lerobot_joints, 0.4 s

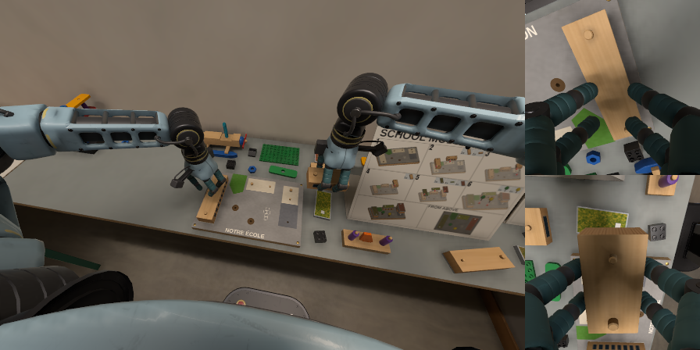R joints 104 36 -102 107 -80 84 65, 438 -104 186, -1 -1 -100, -100 -6 1, 43, tips 19 -29 130, 19 30 131, -19 30 131, -19 -29 131. L joints 105 60 -118 119 -91 73 128, 409 231 102, 0 1 -100, 34 94 0, 26, tips 19 21 131, 19 -21 131, -19 -20 131, -19 21 131. Torso joints 655. Base. Camera 126 13 586, 58 10 -80, 17 -98 0
{"right_j1.pos": 104.3, "right_j2.pos": 35.9, "right_j3.pos": -101.8, "right_j4.pos": 106.7, "right_j5.pos": -79.7, "right_j6.pos": 84.3, "right_j7.pos": 65.3, "right_grip.pos": 39, "right_thumb_x.pos": 18.6, "right_thumb_y.pos": -29.1, "right_thumb_z.pos": 130.4, "right_index_x.pos": 18.6, "right_index_y.pos": 30.1, "right_index_z.pos": 130.9, "right_middle_x.pos": -18.6, "right_middle_y.pos": 30.0, "right_middle_z.pos": 130.9, "right_ring_x.pos": -18.6, "right_ring_y.pos": -29.4, "right_ring_z.pos": 130.8, "left_j1.pos": 105.2, "left_j2.pos": 59.8, "left_j3.pos": -118.4, "left_j4.pos": 119.2, "left_j5.pos": -90.7, "left_j6.pos": 73.5, "left_j7.pos": 127.7, "left_grip.pos": 23, "left_thumb_x.pos": 18.6, "left_thumb_y.pos": 21.1, "left_thumb_z.pos": 131.2, "left_index_x.pos": 18.6, "left_index_y.pos": -20.8, "left_index_z.pos": 130.9, "left_middle_x.pos": -18.6, "left_middle_y.pos": -20.3, "left_middle_z.pos": 131.4, "left_ring_x.pos": -18.6, "left_ring_y.pos": 20.7, "left_ring_z.pos": 130.8, "t1.pos": 655.1, "forward.pos": 0.0, "left.pos": 0.0, "turn_left.pos": 0.0}

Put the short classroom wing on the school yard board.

{"right_j1.pos": 100.6, "right_j2.pos": 8.3, "right_j3.pos": -99.1, "right_j4.pos": 79.5, "right_j5.pos": -78.1, "right_j6.pos": 84.7, "right_j7.pos": 68.7, "right_grip.pos": 25, "right_thumb_x.pos": 18.6, "right_thumb_y.pos": -3.6, "right_thumb_z.pos": 121.3, "right_index_x.pos": 18.6, "right_index_y.pos": -10.0, "right_index_z.pos": 112.2, "right_middle_x.pos": -18.6, "right_middle_y.pos": -9.5, "right_middle_z.pos": 113.1, "right_ring_x.pos": -18.6, "right_ring_y.pos": 9.1, "right_ring_z.pos": 113.1, "left_j1.pos": 105.2, "left_j2.pos": 59.9, "left_j3.pos": -118.4, "left_j4.pos": 119.3, "left_j5.pos": -90.7, "left_j6.pos": 73.4, "left_j7.pos": 127.6, "left_grip.pos": 23, "left_thumb_x.pos": 18.6, "left_thumb_y.pos": 21.4, "left_thumb_z.pos": 131.3, "left_index_x.pos": 18.6, "left_index_y.pos": -21.1, "left_index_z.pos": 131.5, "left_middle_x.pos": -18.6, "left_middle_y.pos": -20.9, "left_middle_z.pos": 131.7, "left_ring_x.pos": -18.6, "left_ring_y.pos": 21.3, "left_ring_z.pos": 131.5, "t1.pos": 655.3, "forward.pos": 0.0, "left.pos": 0.0, "turn_left.pos": 0.0}
